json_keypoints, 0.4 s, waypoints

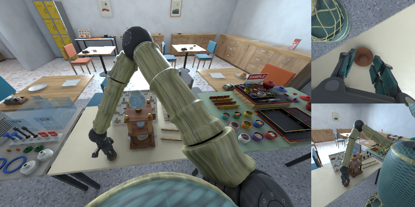R 542 98 55, -1 1 -100, 91 41 0, 50. Base. Head -27 41. Camera 126 -38 773, 67 -34 -65, -45 -89 0
{"arm": {"points": [542.5, 96.9, 175.3, 509.9, 84.0, 55.3, 573.6, 112.6, 55.3]}, "base": [0.0, 0.0, 0.000], "head": [-0.468, 0.714]}

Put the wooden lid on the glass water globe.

{"arm": {"points": [542.3, 97.2, 155.6, 511.2, 83.4, 35.3, 575.0, 112.0, 35.8]}, "base": [-0.1, 0.0, -0.001], "head": [-0.462, 0.715]}
